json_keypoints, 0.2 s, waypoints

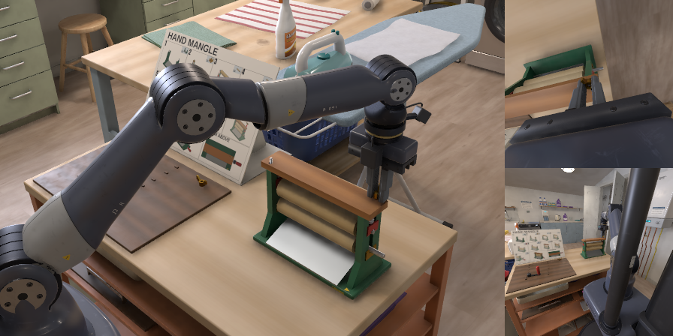R 623 -265 202, -1 0 -100, 3 -100 0, 13. Base. Camera -169 -763 860, 58 60 -55, 70 -71 -4
{"arm": {"points": [624.1, -265.8, 322.4, 622.6, -249.0, 202.5, 623.6, -282.0, 202.4]}, "base": [0.0, 0.0, 0.000]}

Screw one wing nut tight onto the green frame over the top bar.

{"arm": {"points": [623.9, -264.3, 322.9, 626.3, -255.0, 202.8, 618.0, -273.1, 202.9]}, "base": [-0.1, 0.1, 0.001]}
